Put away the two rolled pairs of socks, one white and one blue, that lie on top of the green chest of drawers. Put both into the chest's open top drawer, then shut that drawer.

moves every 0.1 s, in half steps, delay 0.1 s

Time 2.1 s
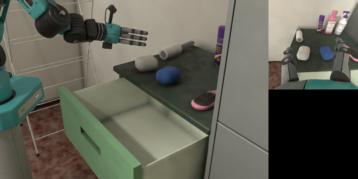C528 R499582505584527548552487416106t500436622i519562623m500562623r481562623

hold
R501502504499502504500t500502500i500499500m500499500r500499500
R501506508496504513500t500506502i500497501m500497501r500497501
R501510516494506521500t500501500i500499500m500499500r500499500
R502514520492508526500t500504502i500498501m500498501r500498501
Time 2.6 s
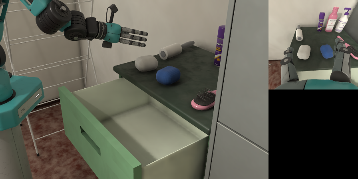C528 R500584506582535545551490415106t500439623i519561624m500561624r481561624

R502514524491510530500t500511503i500494502m500494502r500494502
R505516526489510532500t500500499i500501500m500501500r500501500
R505518526490510534500t500505502i500498501m500498501r500498501
R504518524490512534500t500510502i500495501m500495501r500495501
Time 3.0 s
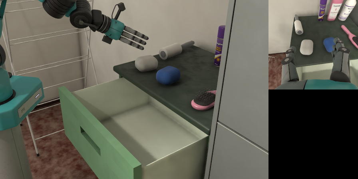C528 R500588511574557536547495412101t500443624i519559625m500559625r481559625

R505520526489512532500t500512503i500493502m500493502r500493502
R505520528489510532500
R507522527489510532500t500489496i500505498m500505498r500505498
R506522525489510530500
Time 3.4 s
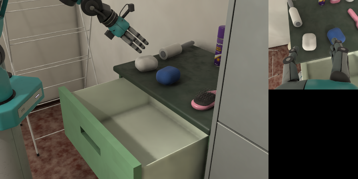C528 R501592517561575525540499408087t500452626i519554626m500554626r481554626

R506520523492508526500i500506497m500506497r500506497
R505518519494506521500
R505516517495506517500
R504514511496504513500
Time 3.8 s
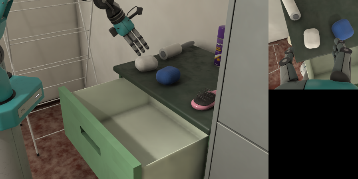C528 R502597521548586518535500406104t500440622i519559623m500559623r481559623

R503508508497502507500
hold
hold
R502504500i500499500m500499500r500499500
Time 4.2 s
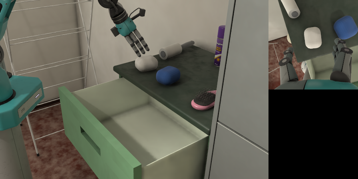C528 R502598522546587516534500406106t500439622i519560623m500560623r481560623

R511522506500496500500t500504500i500496500m500496500r500496500
R522540510500494500500t500507500i500493500m500493500r500493500
R529550513500494500500t500510500i500490500m500490500r500490500
R527550514500496500500t500510500i500489500m500489500r500489500
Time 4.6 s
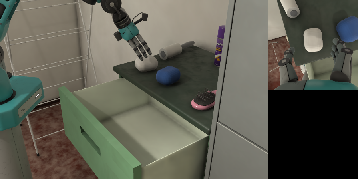C528 R506605524545588518537500407092t500445622i519553623m500553623r481553623

R524546512500496500500t500509500i500489500m500489500r500489500
R520538509i500489500m500489500r500489500
R515528505t500506499i500489500m500489500r500489500
R511520504t500506499i500488500m500488500r500488500
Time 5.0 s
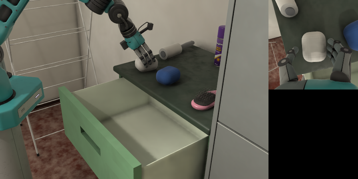C528 R511613526545588519539500408071t500454622i519540623m500540623r481540623

R507512503t500507499i500495500m500495500r500495500
Rt500509500i500495500m500495500r500495500
R500502500t500510500i500497500m500496500r500496500
Rt500501500i500498500m500498500r500498500
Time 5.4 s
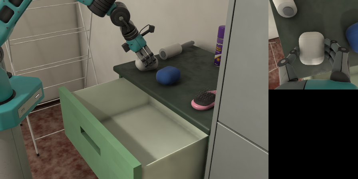C528 R512615526545588519539500408060t500459622i519533623m500534623r481535623

Rt500507500i500495500m500495500r500495500
R498496498t500513499i500492499m500492499r500492499
R492480491t500516499i500491499m500491499r500490499
R484462480500500502500t500515499i500492499m500491499r500491499
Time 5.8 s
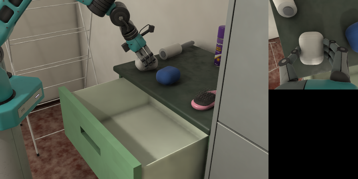C528 R511613525545588519539500408052t500463622i519529623m500531623r481531623

R466454459499502504500t500514498i500491499m500490499r500490499
R449456440497504507500
R438466426497506509500t500509499
R433480420498506511500t500507499i500495499m500494499r500494499
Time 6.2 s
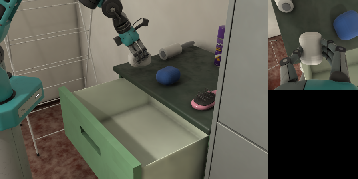C528 R501604514541590516537500407045t500467621i519525623m500527623r481527623

R428492415496506511500t500505500i500497500r500495500
R431504419496506511500t500504500m500496500r500496500
R433520420496508511500t500503500i500498500m500497500r500497500
R438536426496508511500t500503500
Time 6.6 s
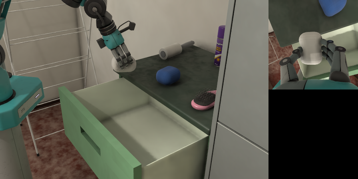C528 R486605496535593512532500405048t500464622i519525623m500527624r481528623

R453552443495506509500
R469562463497504509500t500504500i500498500
R482558481r500497500
R492544491498502502500
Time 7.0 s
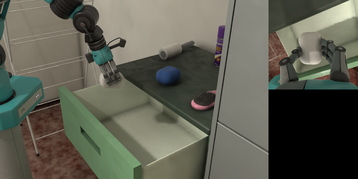C528 R479617487530595510529500404050t500462622i519526624m500527624r481528624

R497526496t500506499i500497499r500496499
R500508500t500508499m500495499
Ri500496499r500495499
hold
R502506500m500496499
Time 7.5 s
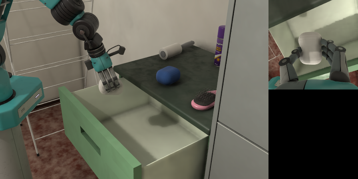C528 R478620487530595509528500404049t500463622i519525623m500527623r481528623

R505534503t500506500i500498500r500496500
R507566505t500505500r500497500
R509592506m500497500
R509606506t500505500
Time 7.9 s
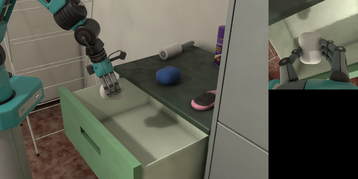C528 R479630487530595509528500404050t500462622i519526623m500527623r481528624

R510610508r500496499
R510610508t500507499i500497499m500496499
R509602506m500495499
R509590506t500508499i500496499
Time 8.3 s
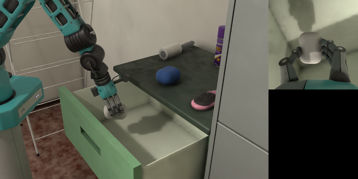C528 R482654489530595509528500404050t500462622i519526623m500527624r481528624

R507576507r500496499
R505562505t500507500i500497500
R505548503t500506500i500498500m500496500
R502532502t500505500r500497500
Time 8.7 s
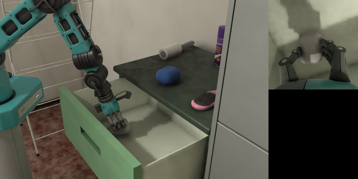C528 R483669490530595509528500404049t500463622i519525623m500527623r481528623

R502516502m500497500
R500506500t500505500m500497499
hold
Rt500506500
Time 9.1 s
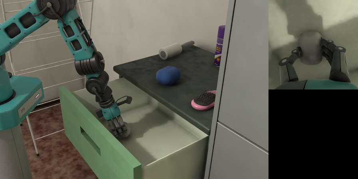C528 R483672490530595509528500404050t500462622i519526623m500527624r481528624

hold
R500500500t500499501i500506501m500504501r500504501
R500498500t500487502i500522502m500520502r500520502
Rt500480500i500528500m500527500r500528499
R502496502t500482500i500524499m500523499r500524499
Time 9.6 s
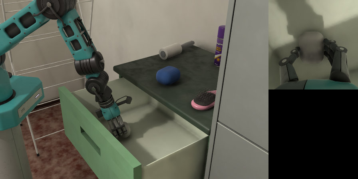C528 R483672490530595509528500404076t500453623i519543626m500543626r481544626

R502490502i500517498m500517498r500516498
R500484500t500491498i500509498m500509498r500507498
R497466496t500495499
R495446495t500497499
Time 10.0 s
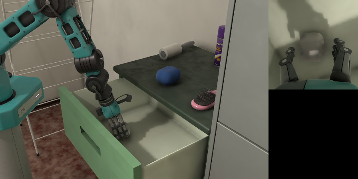C528 R483668490530595509528500404104t500440622i519559623m500559623r481559623

R493424495r500501500
R491408494500498500500
R493396493
R493394493500498500500
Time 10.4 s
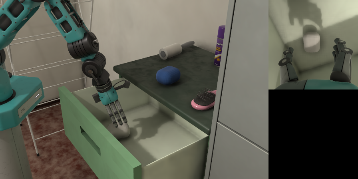C528 R482649489530595509529500404106t500439622i519559623m500560623r481560623

R495394493502498500500
R497394494502496500500
R499392496502494498500
R504392497502492498500
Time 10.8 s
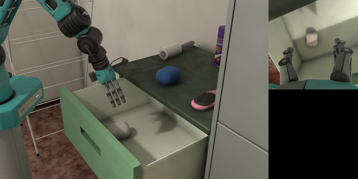C528 R481626488531594511532500405106t500438622i519559623m500560623r481560623

R511396496504490497500
R524398498503486495500
R549414500505482491500
R574434503506478491500
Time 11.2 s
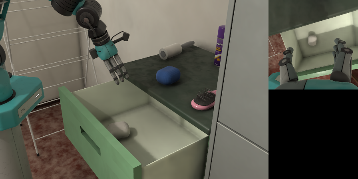C528 R486604487534593516541501409106t500438622i519559623m500560623r481560623

R592454504506474491500
R600470505506474489500
R600484505506476489500
R596492503506478489500
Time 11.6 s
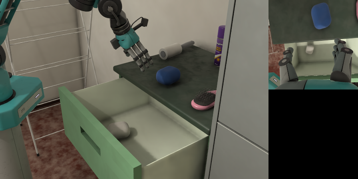C528 R507597489536590526558501418106t500438622i519559623m500560623r481560623

R584498503506480491500
R567500502505484493500
R549500503503490493500
R535502502503492495500
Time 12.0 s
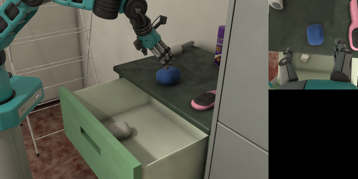C528 R522597489537587533567500426106t500438622i519559623m500560623r481560623

R516500501
R506502499
hold
hold
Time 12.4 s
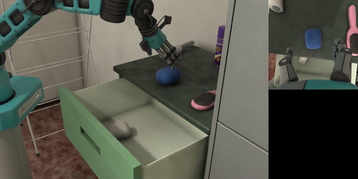C528 R524597489537586535569500427106t500438622i519559623m500560623r481560623

R506524509t500503500i500498500m500498500r500499500
R511550518500498500500t500506500i500494500m500494500r500495500
R516562522t500509500i500491500m500491500r500492500
R518558519t500510500i500490500m500490500r500490500
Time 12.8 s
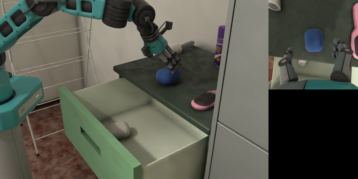C528 R526605492536586536569500428096t500444622i519554623m500554623r481555624

R518552519t500510500i500489500m500489500r500489500
R515544518t500508500i500489500m500489500r500489500
R512532512t500506500i500489500m500488500r500489500
R510522510500498500500t500506500i500488500m500488500r500489500
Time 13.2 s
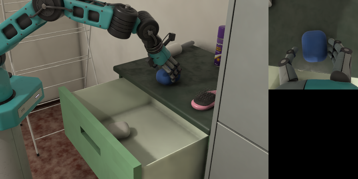C528 R529615496537586536569500428074t500453622i519541623m500542623r481543623

R505512505t500506500i500490500m500489500r500489500
Rt500508500i500495500m500495500r500496500
Rt500509500i500496500m500495500r500495500
Rt500511500
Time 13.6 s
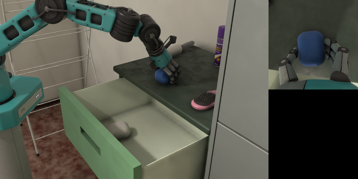C528 R530616497536586536570500428062t500457622i519533623m500535623r481535624

Rt500503500i500498500m500498500r500498500
Rt500508499i500494499m500494499r500495499
R500498498t500513499i500491499m500491499r500492499
R494482491498502500500t500515499i500491499m500490499r500491499
R484462480498504500500t500515498i500491499m500491499r500491499
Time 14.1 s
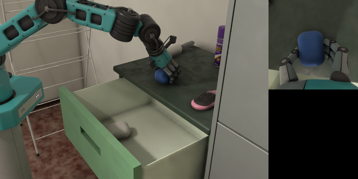C528 R530616496536586536570501428054t500462622i519530623m500531623r481531623

R467452463498510502500t500514498i500491499m500491499r500491499
R451456444497516505500i500491499m500491499r500491499
R439466430497522507500t500510499i500493499m500493500r500493499
R432480425495524509500t500507500m500495500
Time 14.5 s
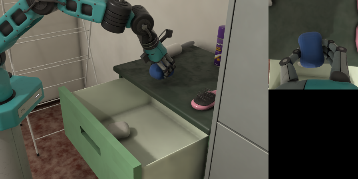C528 R522607487537588531563500422046t500466621i519526623m500527623r481528623

R429492419495526509500t500505500i500496500r500496500
R429504419495528509500t500504500m500497500
R434522424494528509500t500504500i500497500r500497500
R441538433494526509500t500503500m500497500
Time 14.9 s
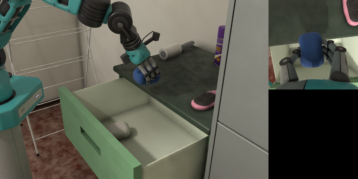C528 R507606470537591521546501411048t500464622i519526623m500527623r481528624

R454552449495524509500m500497500
R470558467495520507500
R485556482497512505500t500507499i500496499m500496499r500496499
R495546493498508502500t500510499i500495499m500495499r500495499
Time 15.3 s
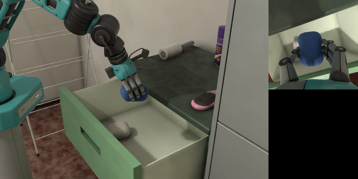C528 R498617460535593512531500405051t500462622i519526624m500528624r481528624

R500526498t500511499i500494499m500494499r500494499
R500508502
Rt500508499i500495499m500495499r500495499
Rt500506499i500497499m500497499r500496499
